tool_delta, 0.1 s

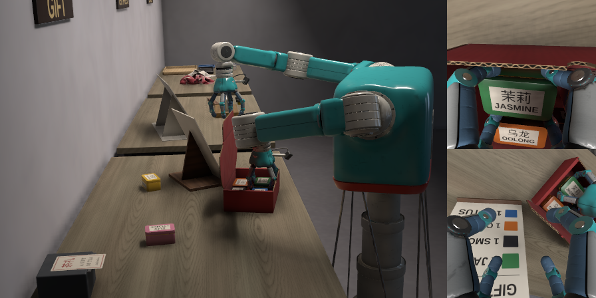R 2 410 2030, 5 100 -8, -26 -6 -96, 81, tips 0 -48 123, 47 0 123, 0 47 123, -47 0 123. L 113 626 1881, 2 99 11, 58 8 -81, 67, tips 0 40 123, 41 0 123, 0 -41 123, -42 0 123. Base. Camera 665, -1 26 97, 100 3 0

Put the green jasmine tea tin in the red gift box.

R500500500500500500501t500500500i500500500m500500500r500500500 L500500504503502500485t500486497i482504496m497517497r522504495
